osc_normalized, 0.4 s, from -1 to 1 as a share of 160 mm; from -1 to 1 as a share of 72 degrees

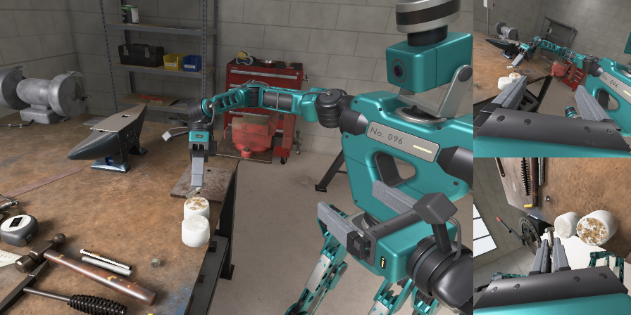R 468 -269 130, 39 64 -66, -32 -57 -75, 10. L 375 80 265, -25 -97 -7, -95 23 20, 94. Camera 737 263 518, -52 -72 -46, -83 56 6

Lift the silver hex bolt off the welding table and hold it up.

[0.011, 0.073, 0.030, 0.015, 0.005, 0.006, 1.00, 0.000, 0.000, 0.000, 0.000, 0.000, 0.000, -1.00]
